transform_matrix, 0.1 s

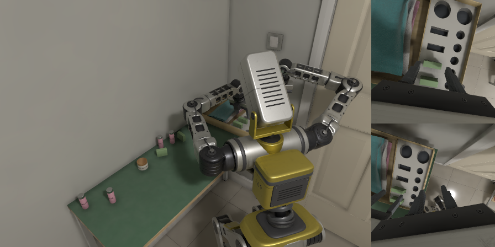R 420 -279 182, 16 -8 -98, -46 -89 -1, 40. L 492 -121 96, 18 -29 -94, -84 -54 0, 61. Base. Camera -637 465 886, 81 -18 -56, -26 -96 -6
right matrix: 0.875 -0.458 0.158 0.420 -0.451 -0.889 -0.075 -0.279 0.175 -0.005 -0.985 0.182; gripper: 0.040
left matrix: 0.509 -0.841 0.184 0.492 -0.788 -0.541 -0.293 -0.121 0.346 0.004 -0.938 0.096; gripper: 0.061
base: 0.000 0.000 0.000

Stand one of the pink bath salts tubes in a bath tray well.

right matrix: 0.875 -0.458 0.158 0.420 -0.451 -0.889 -0.076 -0.279 0.175 -0.005 -0.985 0.182
left matrix: 0.513 -0.838 0.184 0.491 -0.786 -0.545 -0.291 -0.119 0.345 0.005 -0.939 0.096
